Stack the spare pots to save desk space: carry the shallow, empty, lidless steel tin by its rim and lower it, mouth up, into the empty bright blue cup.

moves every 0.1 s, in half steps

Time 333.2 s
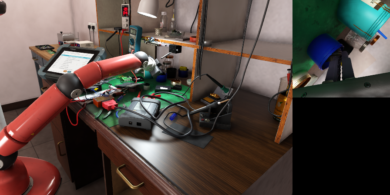C523 R522583542548547574456440566005e427568443

hold
hold
hold
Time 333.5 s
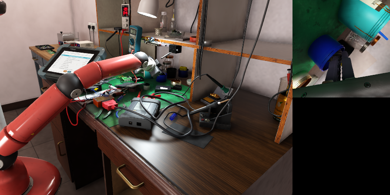C523 R522583542548547574456440567005e427568443

R497498499500500500510
R497498499500500500507
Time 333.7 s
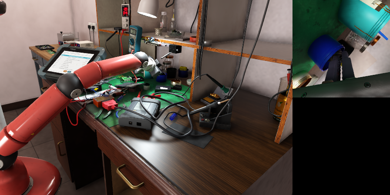C523 R522583542548547574456440567012e427568443

hold
hold
